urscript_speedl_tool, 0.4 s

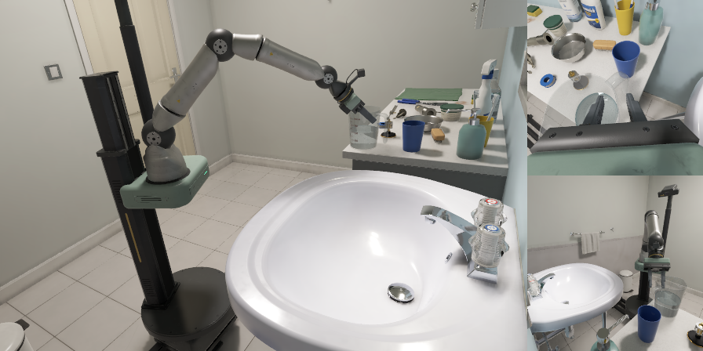R 353 333 1183, 71 71 6, 1 7 -100, 40. Base. Camera 1319, -4 40 91, 100 10 0

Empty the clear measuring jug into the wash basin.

speedl(in_tool([-0.001, 0.001, 0.022, 0.00, -0.01, 0.00]), a=5)
rq_move(163)
set_base([0.000, 0.000, 0.000])
